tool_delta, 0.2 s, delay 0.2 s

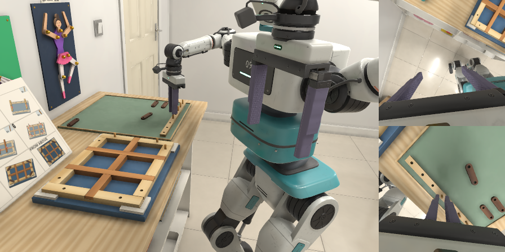R -56 480 1224, 0 100 0, -49 0 87, 19. L 163 224 479, 0 100 0, -38 0 92, 128. Base. Camera 537, 1 41 91, 100 -3 0

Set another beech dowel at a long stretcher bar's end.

R500500517 L500500500
